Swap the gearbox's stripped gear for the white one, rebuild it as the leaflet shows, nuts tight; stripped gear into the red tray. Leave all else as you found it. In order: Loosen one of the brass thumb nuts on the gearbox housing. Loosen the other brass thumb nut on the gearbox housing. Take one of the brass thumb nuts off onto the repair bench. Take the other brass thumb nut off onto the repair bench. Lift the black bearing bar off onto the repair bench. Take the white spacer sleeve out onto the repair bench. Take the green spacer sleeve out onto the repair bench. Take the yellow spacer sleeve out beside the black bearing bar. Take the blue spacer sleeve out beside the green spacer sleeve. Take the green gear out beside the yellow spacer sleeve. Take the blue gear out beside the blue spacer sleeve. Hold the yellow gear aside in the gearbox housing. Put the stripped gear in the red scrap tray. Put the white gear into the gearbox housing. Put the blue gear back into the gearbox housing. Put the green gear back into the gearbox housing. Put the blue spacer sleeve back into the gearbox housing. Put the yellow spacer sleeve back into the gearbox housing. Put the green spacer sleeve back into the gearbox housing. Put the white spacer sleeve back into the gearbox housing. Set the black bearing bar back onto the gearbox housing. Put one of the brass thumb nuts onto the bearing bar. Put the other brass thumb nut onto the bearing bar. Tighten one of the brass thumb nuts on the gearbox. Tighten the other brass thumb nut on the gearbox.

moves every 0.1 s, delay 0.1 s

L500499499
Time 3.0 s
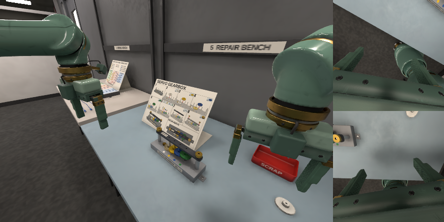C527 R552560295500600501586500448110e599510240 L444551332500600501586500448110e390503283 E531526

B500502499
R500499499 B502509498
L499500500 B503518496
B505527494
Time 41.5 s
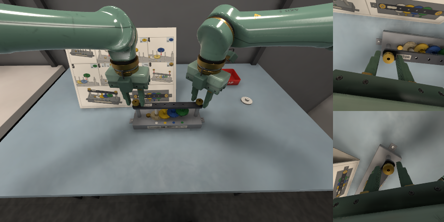C549 R529579327500600501562501422037e596517300 L474579326501600499598499481037e415515286 E492549

R500500500500555500500 L500499499500555499500
R499499499500555500500 L500499499500555500500
R500500499500556500500 L501500499501555500500
R500500500500556500500 L501500500501555500500
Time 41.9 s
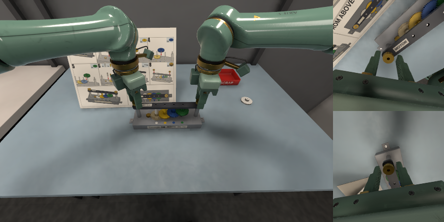C549 R529579327499600500485500401037e597519300 L474579326501600499553499415037e413524287 E492549

R500499500501555500500 L500500499500555500500
R500499499500555500500 L500499499500556500500
R500500499500556500500 L500500499500556500500
R500500499500556500500 L500500500500555500500
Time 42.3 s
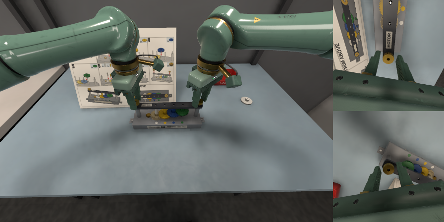C549 R529579327499600501417500444037e597522301 L474580326500600499473499404037e413532288 E492549

R500500499500556499500 L500500500500555500500
R500499499500556499500 L501499499500556499500e504522502
R500499500500555500500 L501499499500556499500
R500500500500555500500 L500500500501555500500
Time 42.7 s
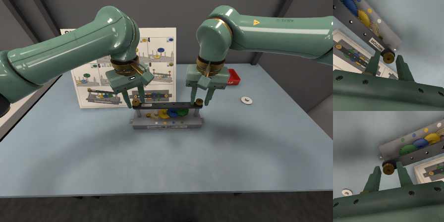C549 R529579327500600501403500524037e597525302 L474580326500600499411500455037e414541289 E492549

R500500499500556500500 L500499500501555500500
R500499499501556500500 L500500499500555500500e502507500
R500500499500555500500 L500500499500555500500e501501500
R500500499500555500500 L500499499500555500500e500500500
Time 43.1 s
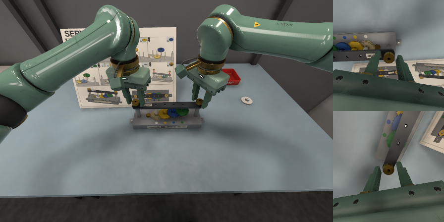C549 R529579327500600501452499588037e597529302 L474580326500600499406501535037e416547289 E492549

R500500499500555500500 L500499499500555499500e500500500
R500500499500556500500 L500500500500556499500e500502500
R500499500500543500500 L500499500501543500500
R500499500500521500500 L500500499500521500500
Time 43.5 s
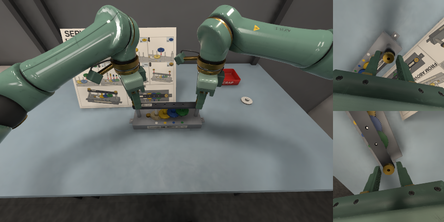C549 R529579327500600501532499595037e597533303 L473579326500600499462501593037e416547289 E492549

hold
R500500499
hold
R500500499500500500463 L501499500500500500463
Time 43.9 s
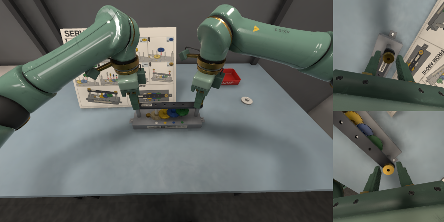C549 R529579327500600501549499587037e597534303 L473580326500600499480501598037e417548289 E492549

hold
hold
R500499499
R500499499500487500500 L500499499501487500500
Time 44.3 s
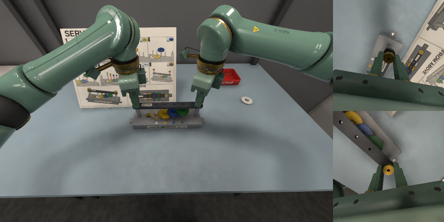C549 R529579327500600501549499587024e597534303 L474580326500600499481501598024e417548290 E492549

R500499499500465500500 L500499499500465500500
R500499499500450500500 L500499499500450500500
R500499499500445500500e500486498 L500499499500445501500
R500499499500445500500 L500499499499445501500
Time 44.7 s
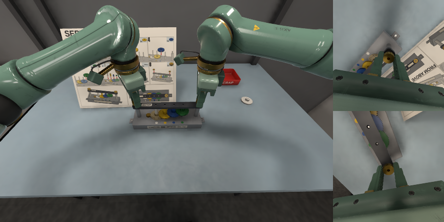C549 R529579327500600501508499600024e597532302 L474580326501600499441501581024e415544289 E492549

R500499499500445500500 L500499499500445501500
R500499499500444500500 L500499499500444500500
R500499499500444500500 L501499499500444500500
R500499499500444500500 L501499498499444501500
